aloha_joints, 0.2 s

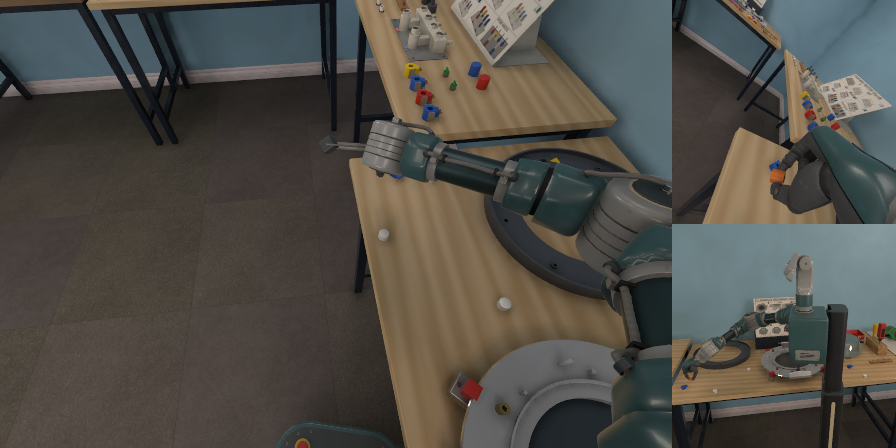R joints 74 26 -92 88 29 -68 78, 659 -25 907, 16 -7 -98, 99 -3 16, 5, tips 15 32 125, 16 59 125, 7 45 63, -10 42 56, -22 42 52. Torso joints 730. Base. Camera 126 6 1441, 56 7 -82, 13 -99 0
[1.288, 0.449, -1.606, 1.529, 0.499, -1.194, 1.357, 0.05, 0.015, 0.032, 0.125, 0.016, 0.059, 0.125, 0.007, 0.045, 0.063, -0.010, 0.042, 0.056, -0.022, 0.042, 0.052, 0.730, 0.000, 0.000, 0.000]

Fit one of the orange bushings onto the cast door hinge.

[1.275, 0.471, -1.571, 1.543, 0.487, -1.161, 1.472, 0.00, 0.016, 0.043, 0.122, 0.018, 0.048, 0.123, 0.006, 0.045, 0.063, -0.011, 0.042, 0.056, -0.021, 0.041, 0.052, 0.730, 0.000, 0.000, 0.000]
